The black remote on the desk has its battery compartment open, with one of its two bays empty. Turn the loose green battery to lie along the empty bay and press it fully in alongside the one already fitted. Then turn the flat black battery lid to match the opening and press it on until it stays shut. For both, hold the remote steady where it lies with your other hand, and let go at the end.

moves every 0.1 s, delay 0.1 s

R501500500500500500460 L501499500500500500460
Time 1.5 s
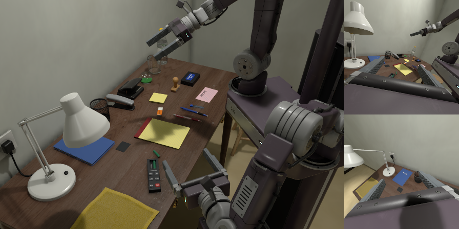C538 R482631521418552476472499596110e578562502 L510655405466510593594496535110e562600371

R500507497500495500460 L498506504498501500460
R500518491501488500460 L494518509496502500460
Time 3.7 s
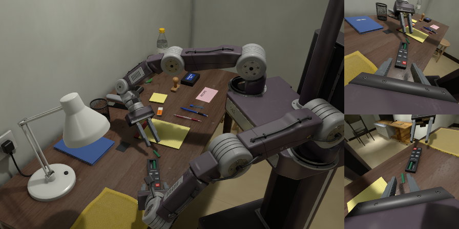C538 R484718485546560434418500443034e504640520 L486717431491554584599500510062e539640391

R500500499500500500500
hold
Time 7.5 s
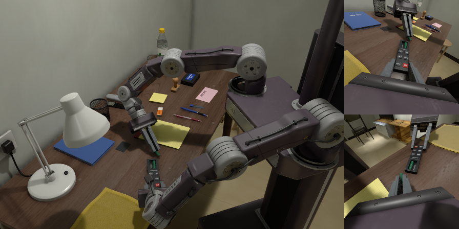C538 R486722481545561434418500443009e504642517 L486725439492554584599500510043e538647396

R498483489505510502500
R497490486506513503500
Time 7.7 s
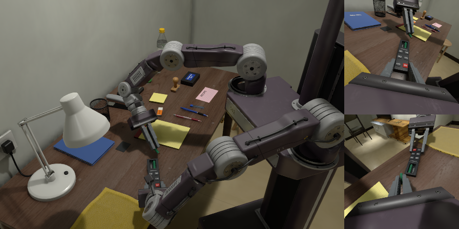C538 R486718479542563434415501447009e503634517 L486725439492554584599500510043e538647396

R497495485508515503500
R497498485508515503500
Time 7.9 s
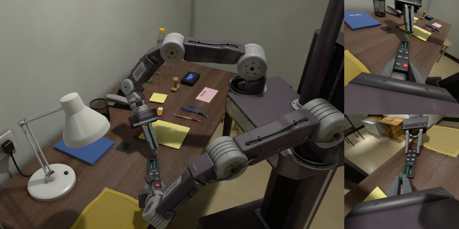C538 R485717475531568433409501459009e504621515 L486725439492554584599500510043e538647396

R496499485508515503500
R496500485508516503500
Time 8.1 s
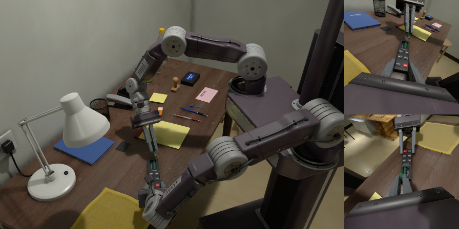C538 R484717472523572435405502469009e505615513 L486725439492554584599500510043e538647396

R496500485508515503500
R497499488507512503500
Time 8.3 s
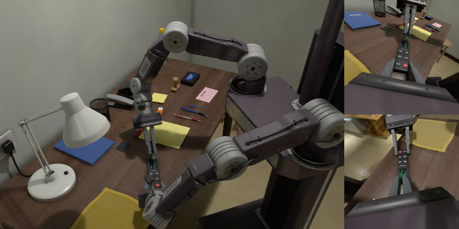C538 R483717470516575436403502477009e506613512 L486725439492554584599500510043e538647396

R498499491505509502500
R500499495503506501500
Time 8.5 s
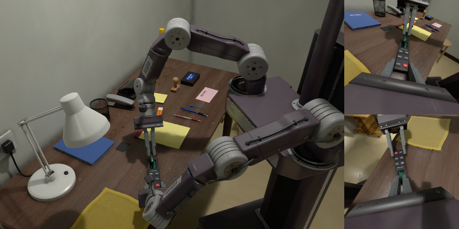C538 R482717467508579439401500487009e508607508 L486725439492554584599500510043e538647396

R501499497502503501500
hold
